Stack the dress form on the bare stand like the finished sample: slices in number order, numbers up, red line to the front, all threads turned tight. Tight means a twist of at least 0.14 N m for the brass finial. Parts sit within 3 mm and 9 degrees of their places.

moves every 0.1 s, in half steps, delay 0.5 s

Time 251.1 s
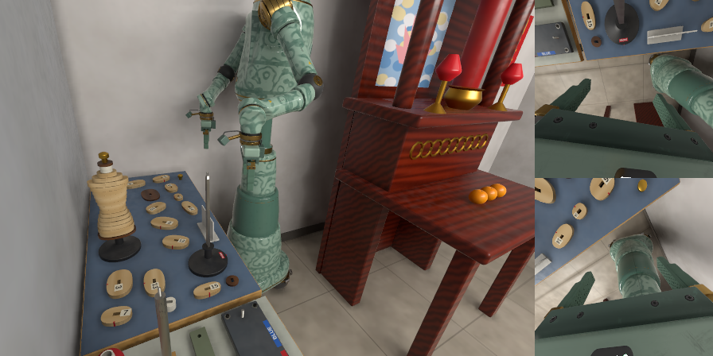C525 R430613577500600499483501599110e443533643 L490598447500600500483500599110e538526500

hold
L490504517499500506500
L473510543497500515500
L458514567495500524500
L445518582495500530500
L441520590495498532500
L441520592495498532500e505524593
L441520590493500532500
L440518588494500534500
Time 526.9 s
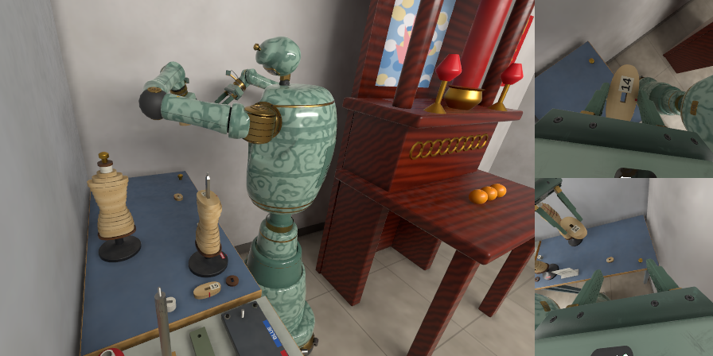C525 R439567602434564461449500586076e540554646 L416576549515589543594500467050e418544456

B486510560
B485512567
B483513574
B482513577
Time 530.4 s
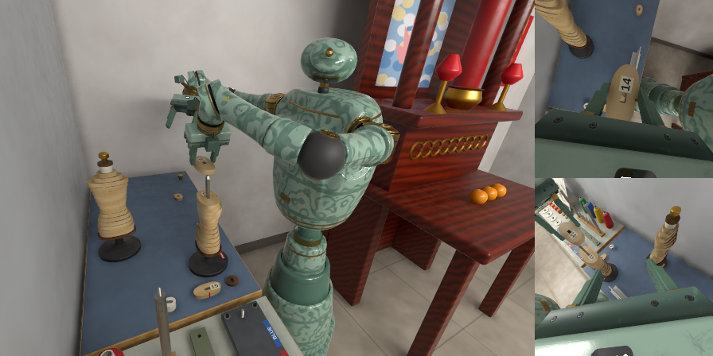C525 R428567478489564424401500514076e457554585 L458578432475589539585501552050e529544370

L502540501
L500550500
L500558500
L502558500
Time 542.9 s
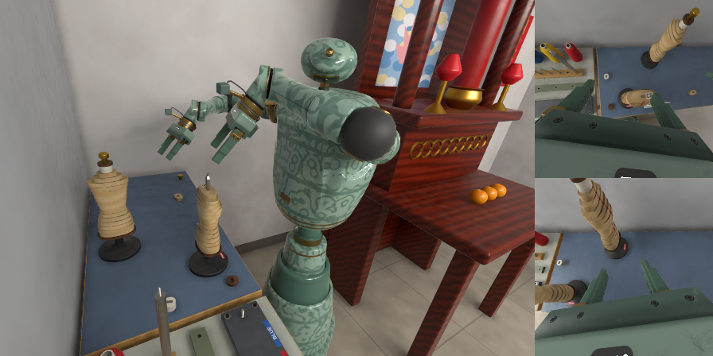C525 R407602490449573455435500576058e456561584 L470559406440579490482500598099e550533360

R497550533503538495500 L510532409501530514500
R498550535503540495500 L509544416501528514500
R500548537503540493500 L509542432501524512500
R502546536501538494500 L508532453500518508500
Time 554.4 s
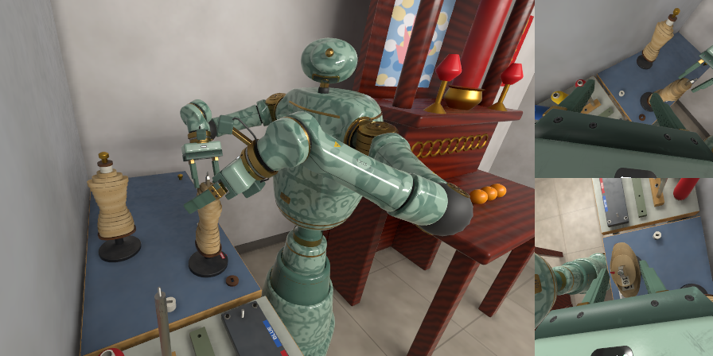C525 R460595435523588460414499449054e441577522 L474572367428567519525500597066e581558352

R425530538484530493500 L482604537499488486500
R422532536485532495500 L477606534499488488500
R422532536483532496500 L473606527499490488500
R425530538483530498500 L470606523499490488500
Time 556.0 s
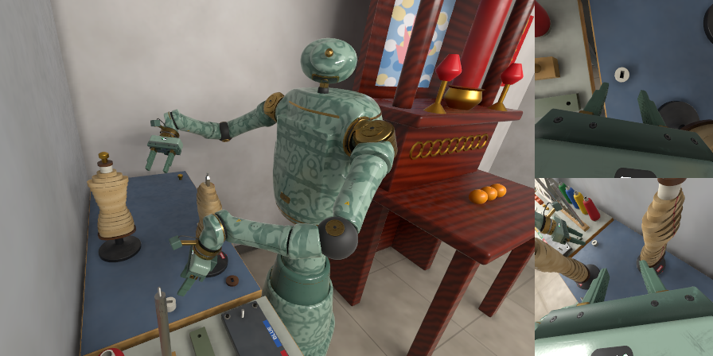C525 R409604466490564424401500513054e454591564 L451656386456589491481500598052e543592372

hold
hold
hold
L487520495
L473540492
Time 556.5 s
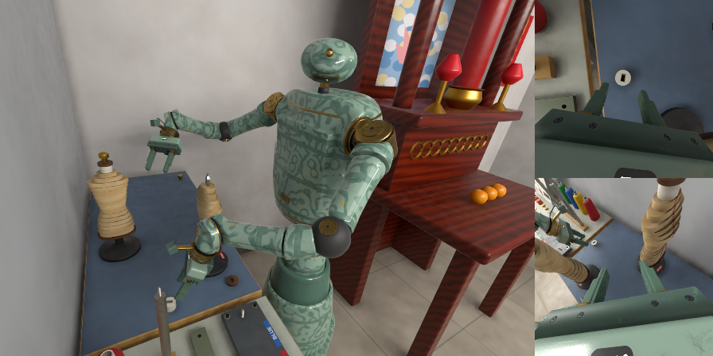C525 R409604466490564424401500513054e454591564 L450658386456589490479500598052e542593373

L467550491
L469548491
L476538493
L485526495
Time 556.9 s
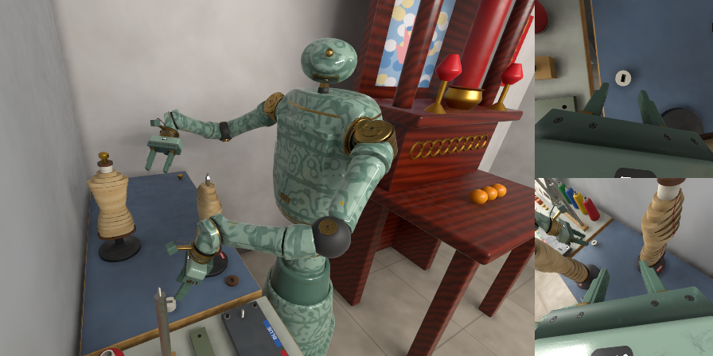C525 R409604466490564424401500513054e454591564 L449659385456589490479500598052e541593374

L493514497
hold
hold
L500498500500500502478
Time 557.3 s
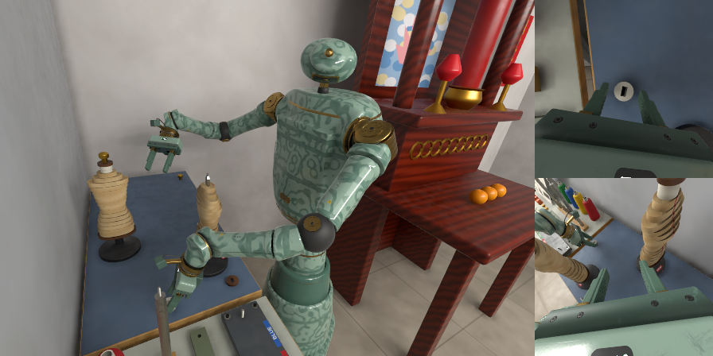C525 R409604466490564424401500513054e454591564 L442669383456589491479500598052e534596382

hold
hold
hold
hold
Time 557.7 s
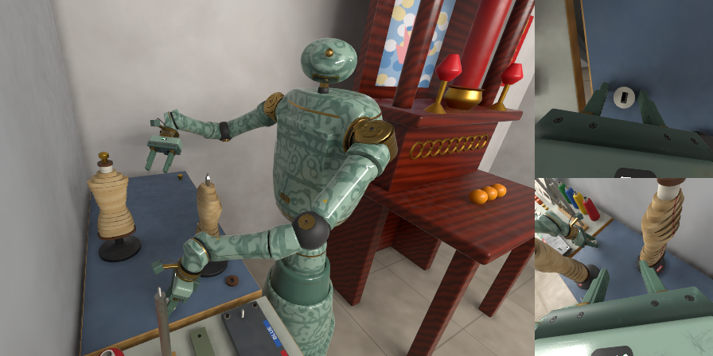C525 R409604466490564424401500513054e454591564 L441671383456589490480500598052e533597384

L502498500500500500496
L500492500
L500470502
L501442504500504500500
L507420511500516500500e515464460
L511406522500526500500
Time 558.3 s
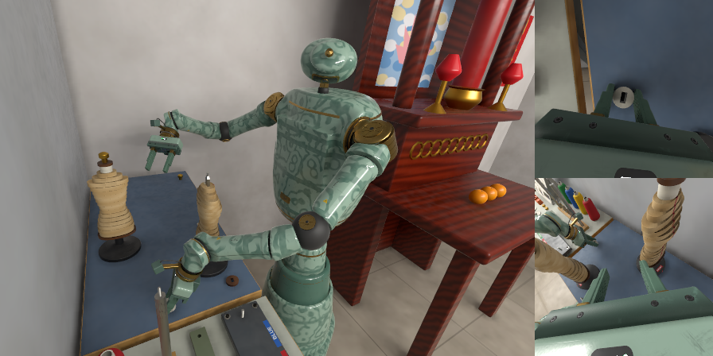C525 R409604466490564424401500513054e454591564 L441671383455589491480500598033e533597384

L515402531500532500500
L514402536502534500500
L515402538502534500500
L515400540500534500500
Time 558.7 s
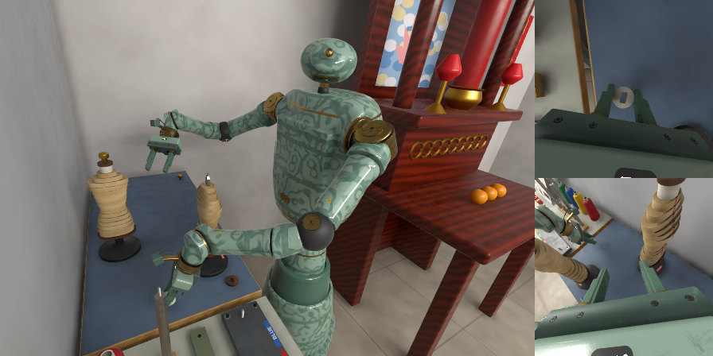C525 R409604466490564424401500513054e454591564 L442660384454589493484500599033e536592378

L515402540500536500500
L515402540500536498500
L514402542501536498500
L513402540502536500500
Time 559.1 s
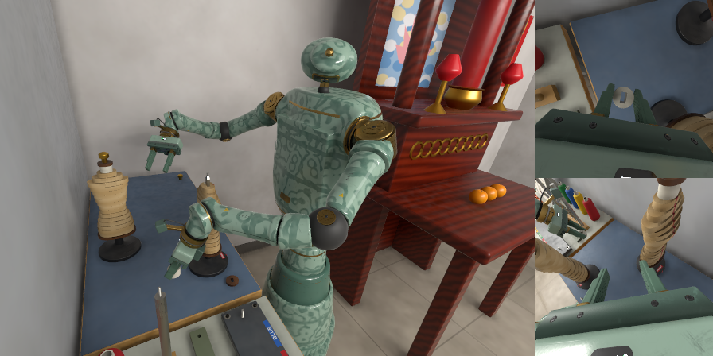C525 R409604466490564424401500513054e454591564 L445639391454589504508500600033e539584370

L514402542500538500500
L514404544500536500500
L515406546502536500500
L515410548502538500500
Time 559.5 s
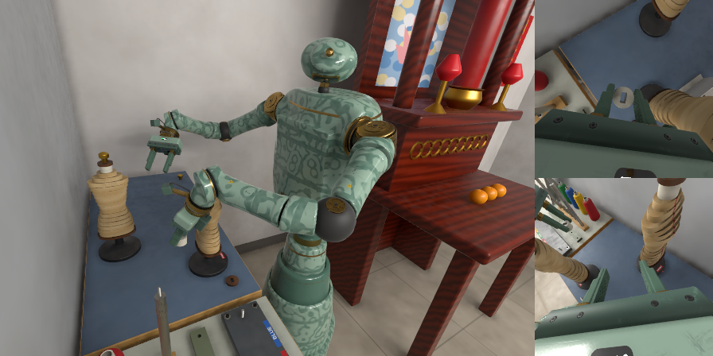C525 R409604466490564424401500513054e454591564 L448618400457589515533500594033e539574366

L517416554500538498500
L520424561500536498500
L529436571500536500500
L535450578500534500500
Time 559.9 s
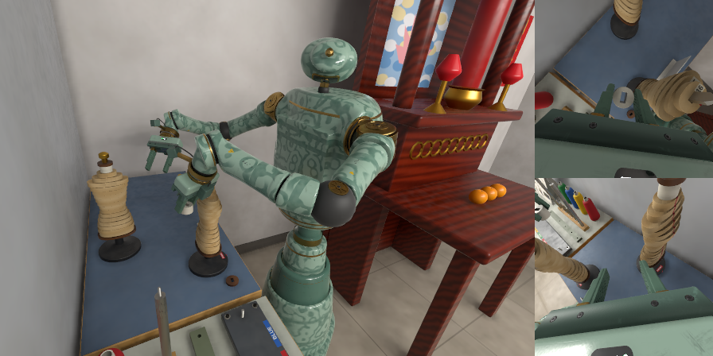C525 R409604466490564424401500513054e454591564 L451598409462589526557500582033e536564365

L532468568500528500500
L524484552500518498500
L515494529500510500500
L507498511500504500500
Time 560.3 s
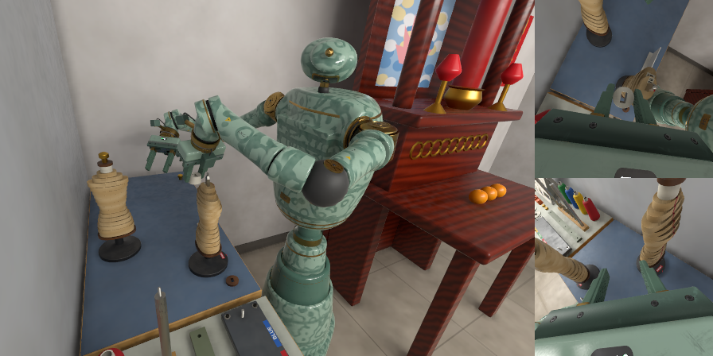C525 R409604466490564424401500513054e454591564 L455582422471589535577500564033e531555368

hold
hold
hold
hold
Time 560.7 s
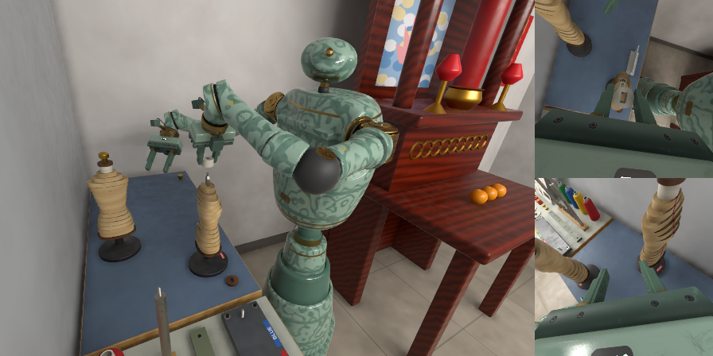C525 R409604466490564424401500513054e454591564 L461577433476589538585500552033e527552370

hold
L496514501502502500500
L494528499
L496532499
L498530500
L500528500
L502530500
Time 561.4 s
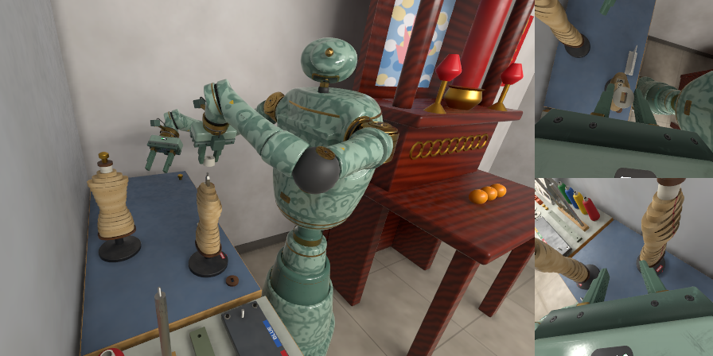C525 R409604466490564424401500513054e454591564 L461578433477589539586500551033e527553371

L502532500
L502532500
L502528501
L500524502500500500516
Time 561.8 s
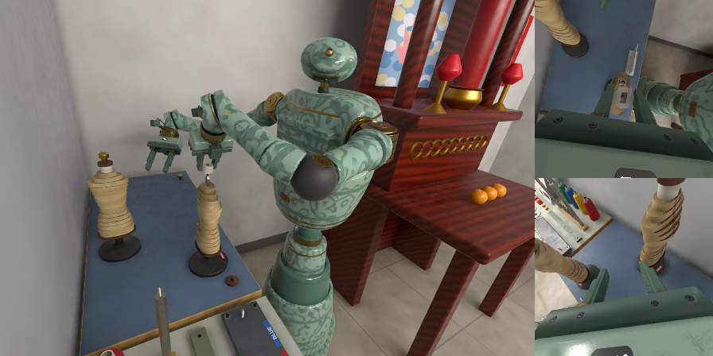C525 R409604466490564424401500513054e454591564 L460585433477589540586499551033e527558371

L500514500
hold
hold
hold
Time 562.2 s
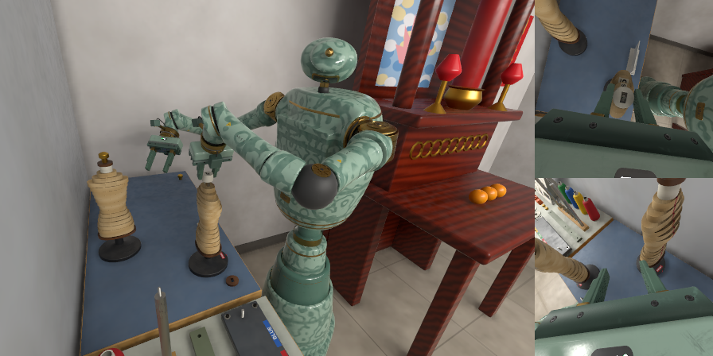C525 R409604466490564424401500513054e454591564 L460592433477589540586499551033e528562371

hold
L513480478500500500511
L529462456
L541454439500496500500
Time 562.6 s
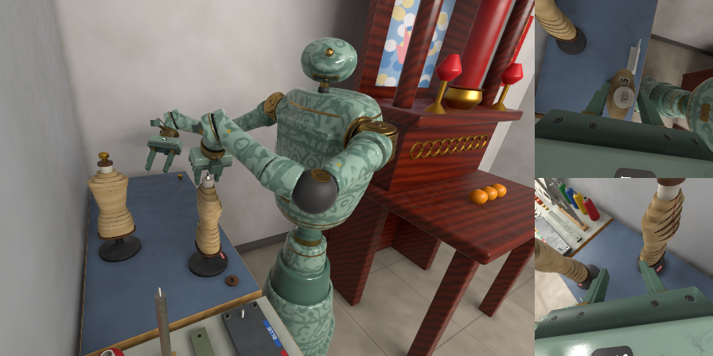C525 R409604466490564424401500513054e454591564 L460594433477589540586499551049e529564371

L548468433500494500500
L549516446500490500500
L546568467500488500500
L540594478500486498500
L535600484500486498500
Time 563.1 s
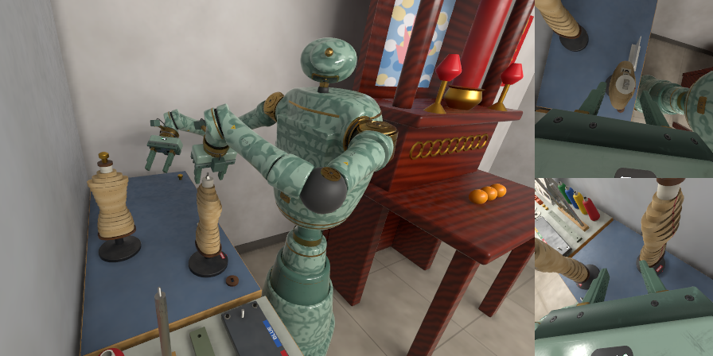C525 R409604466490564424401500513054e454591564 L465588425477589539585500552060e535560365

L532602488500488500500
L530602489500490500500
L528602487500490500500
L527602485500490500500
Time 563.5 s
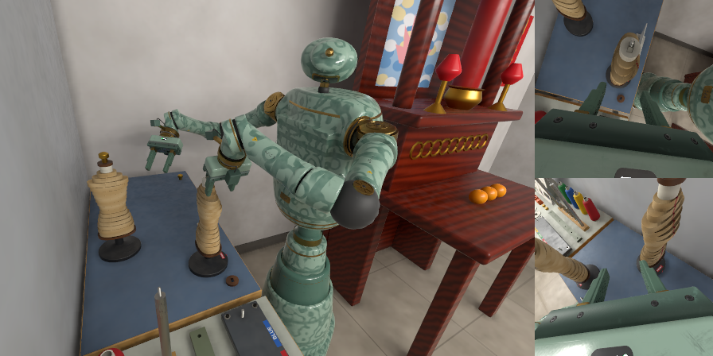C525 R409604466490564424401500513054e454591564 L474599416473589537581500559060e548566359

L527602485500490500500
L525602486500490500500
L525602486498490500500
L525600486498490500500
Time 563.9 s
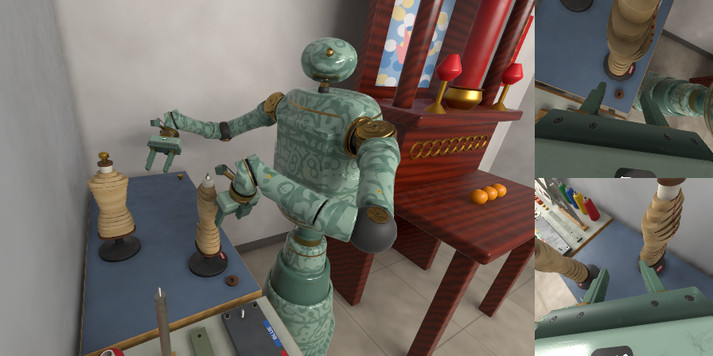C525 R409604466490564424401500513054e454591564 L480621413470589535575499566060e559579359

L520580487500492502500
L514556491
L509532496500498500500
hold
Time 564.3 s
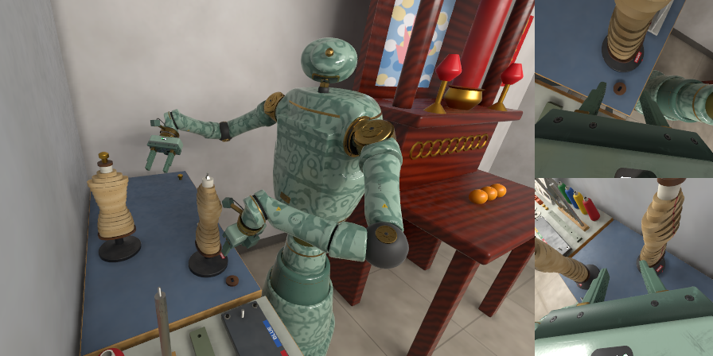C525 R409604466490564424401500513054e454591564 L486644410468589532570499571060e568588361

L500500500
hold
L500500500
L500500500
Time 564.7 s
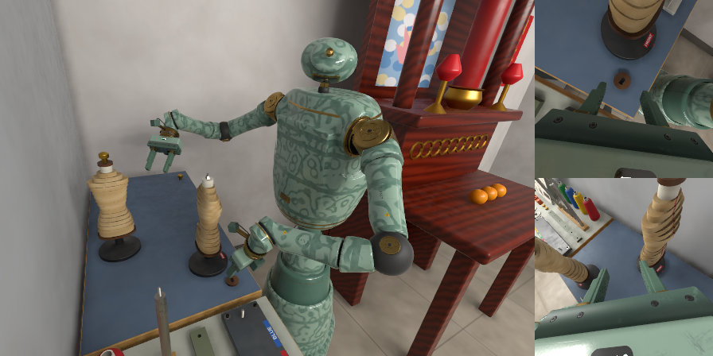C525 R409604466490564424401500513054e454591564 L489657408467589531568500573060e573593364

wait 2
L490520509500498500500
L479542515500496500500
L476554520500496500500
L476552520498496500500
L481540515
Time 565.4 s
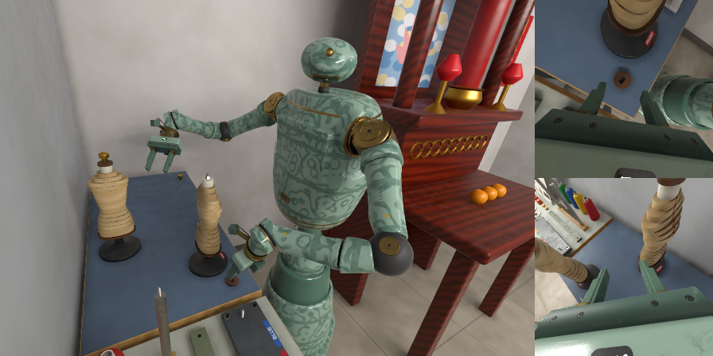C525 R409604466490564424401500513054e454591564 L489658408467589531568500574060e573594364

L488526511
L496514507
hold
hold
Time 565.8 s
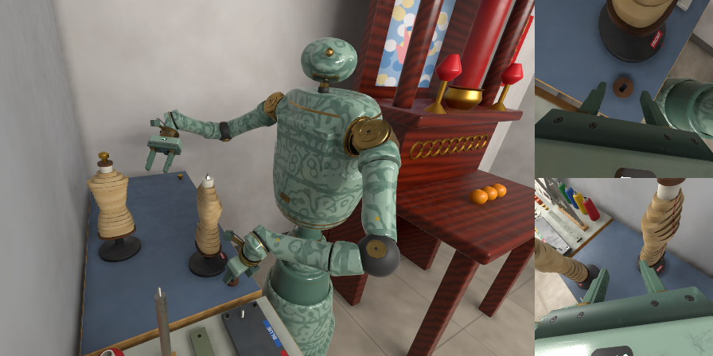C525 R409604466490564424401500513054e454591564 L484668412466589530566500575060e567600369

L500498500500500500478
hold
hold
hold
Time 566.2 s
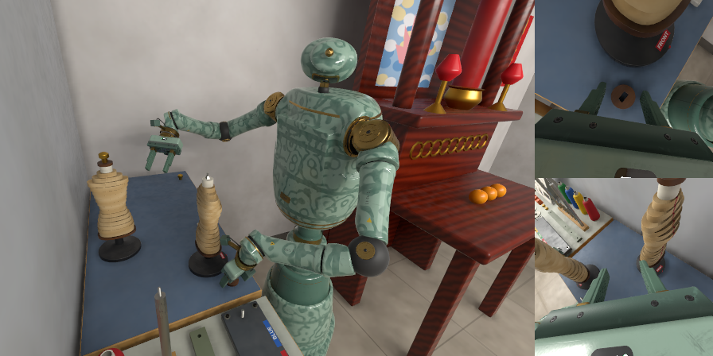C525 R409604466490564424401500513054e454591564 L483672413466589529566500575060e565602371

hold
L502496500500500502496
L500490500
L500466498
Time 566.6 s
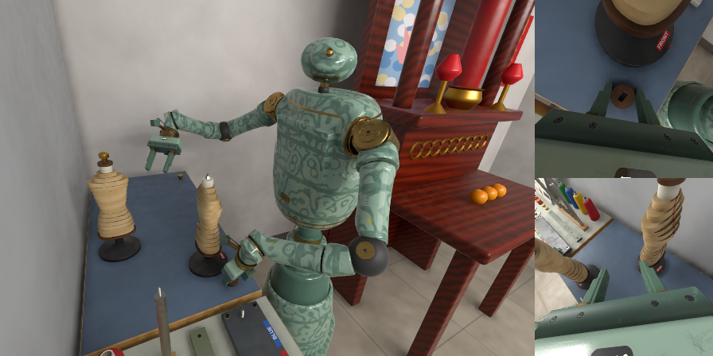C525 R409604466490564424401500513054e454591564 L483672413466589529566500575041e565602371

L497438495500498498500
L481418482500496498500
L460410470501494498500
L445412466501492498500
L437414469
L434412474
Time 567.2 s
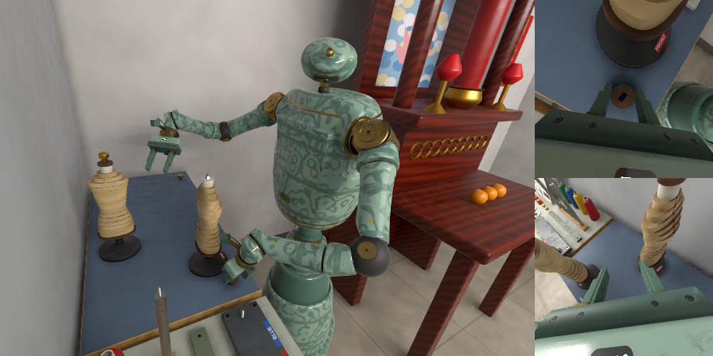C525 R409604466490564424401500513054e454591564 L483667413465589529565501576041e566599369

L436410482
L438410490
L437406496498502500500
L444406505498504500500
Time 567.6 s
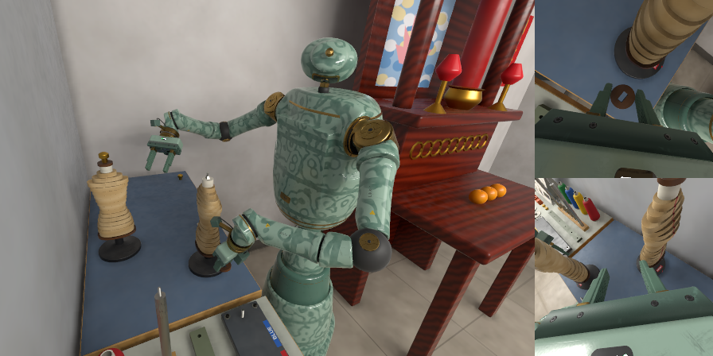C525 R409604466490564424401500513054e454591564 L473648407465589528561499579041e558591365

L447400510500506500500
L453402519500506500500
L457400528500508500500
L466402539498508500500
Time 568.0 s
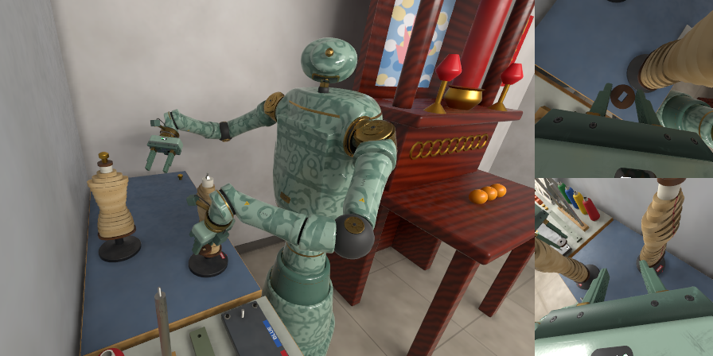C525 R409604466490564424401500513054e454591564 L459629403465589528561499579041e545581365

L474402549500506500500
L487408558500506502500
L494414563
L501432557
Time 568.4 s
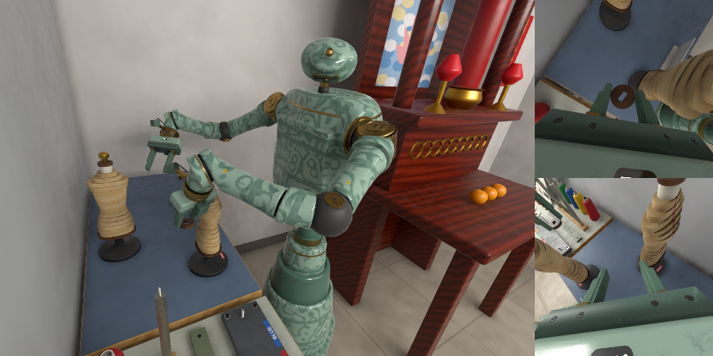C525 R409604466490564424401500513054e454591564 L448607406466589529565499576041e533569369

L505450546500502500500
L506476525
hold
hold
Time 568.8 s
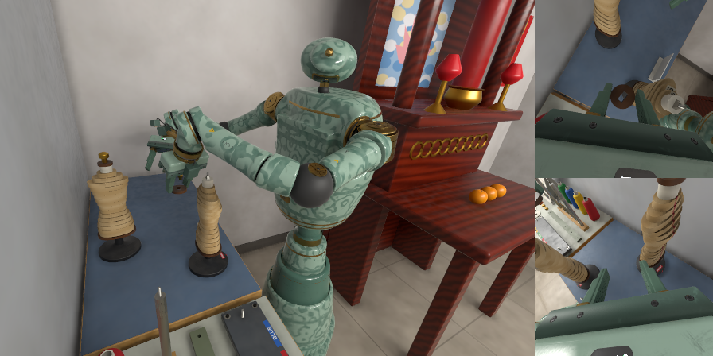C525 R409604466490564424401500513054e454591564 L443587418467589531568500573041e524557374

hold
B500500501
L500498502 B497496506
B493489514
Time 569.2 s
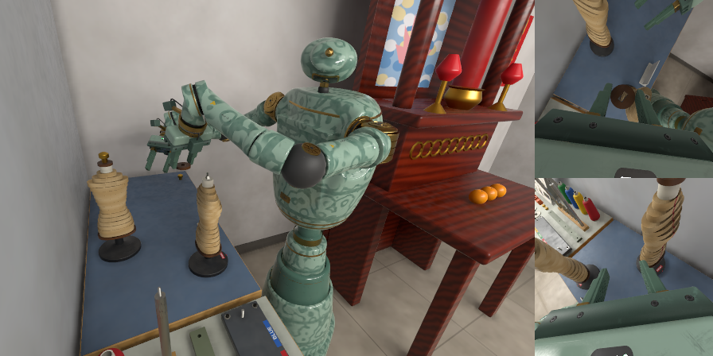C525 R409604466490564424401500513054e454591564 L444578426467589531569500572041e522552376

B488481524
L501498506 B484474532
B481468538
B479466542
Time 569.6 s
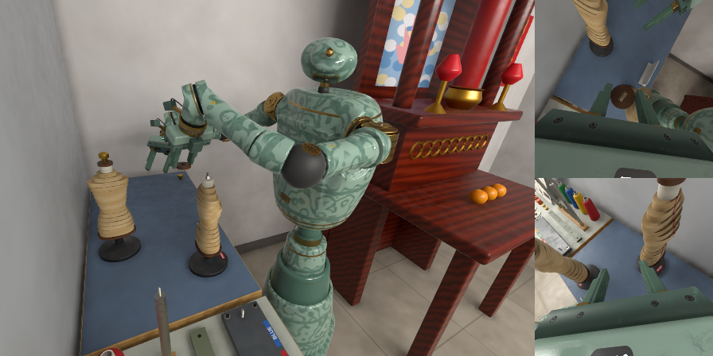C525 R409604466490564424401500513054e454591564 L444578425467589531569500572041e523552376

B479466543
R502500500 B480466543
B482469538
B485475530
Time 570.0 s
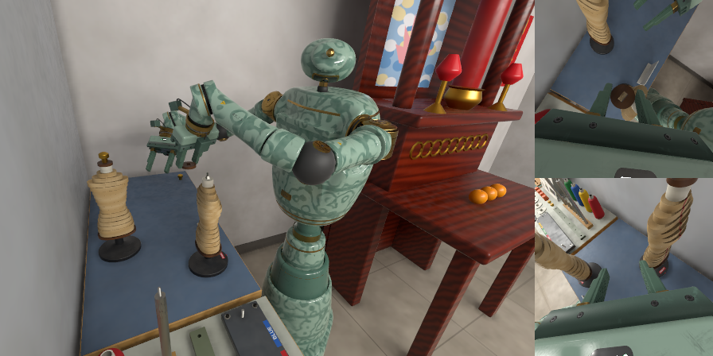C525 R411604465496564424400500505054e447591567 L449578428465589529563500578041e532552386

B488482522
B493490513
hold
hold
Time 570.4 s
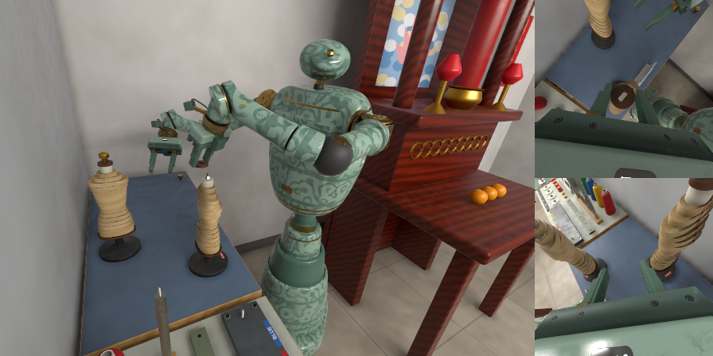C525 R414604464506564424400500492054e437591570 L457578432461589524553500585041e544552401

hold
hold
hold
hold
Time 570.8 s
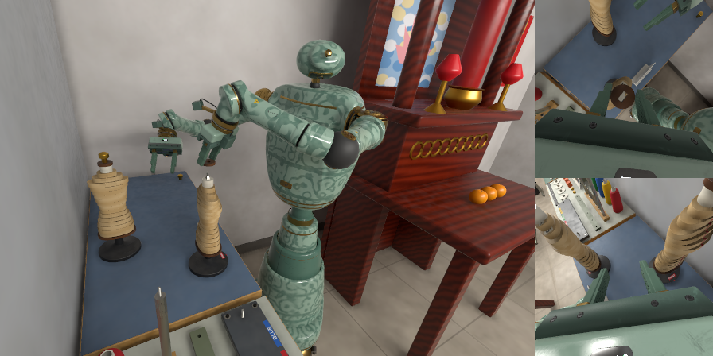C525 R416604464510564424401500487054e434591570 L460578434460589521548500588041e548552406

hold
hold
hold
hold
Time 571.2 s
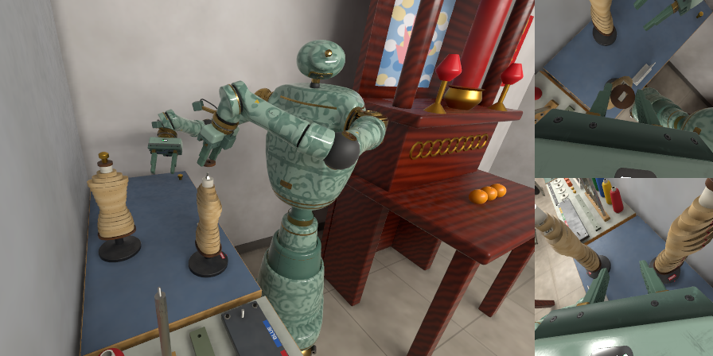C525 R415604464510564424401500487054e434591570 L460578434460589522548500588041e548552406

hold
hold
L499510496500504502500
L498520490502508501500
L498524492
